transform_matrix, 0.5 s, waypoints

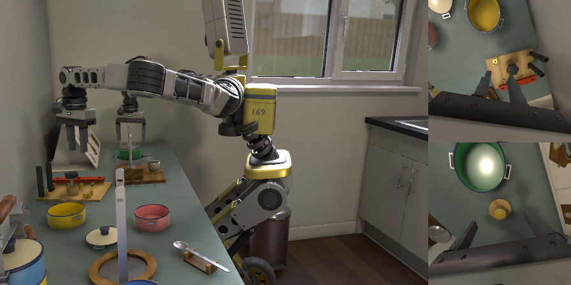R 499 -197 73, 0 0 -100, 100 9 0, 101. L 460 339 172, 0 0 -100, 95 -30 0, 36. Base. Camera -85 1312 465, 13 -96 -25, -99 -14 3
right matrix: -0.095 0.996 -0.001 0.499 0.996 0.095 0.001 -0.197 0.001 -0.001 -1.000 0.073; gripper: 0.101
left matrix: 0.299 0.954 -0.002 0.460 0.954 -0.299 0.000 0.339 -0.001 -0.002 -1.000 0.172; gripper: 0.036
base: 0.000 0.000 0.000

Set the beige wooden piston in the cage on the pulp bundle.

right matrix: -0.090 0.996 -0.001 0.499 0.996 0.090 0.000 -0.197 0.001 -0.001 -1.000 0.071
left matrix: 0.299 0.954 -0.001 0.460 0.954 -0.299 0.002 0.340 0.001 -0.001 -1.000 0.163
